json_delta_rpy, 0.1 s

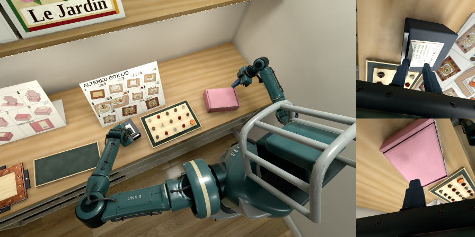R 539 -250 173, 5 35 -93, -92 37 9, 0. L 409 427 115, 33 -16 -93, 91 32 26, 30. Base. Camera 61 338 1063, 36 -19 -91, -28 -96 9

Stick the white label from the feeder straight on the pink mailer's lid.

{"left": {"position": {"x": -2.8, "y": -1.5, "z": -0.8}, "rotation": {"roll": 0.3, "pitch": 0.3, "yaw": 0.0}, "grip": 0.12}}
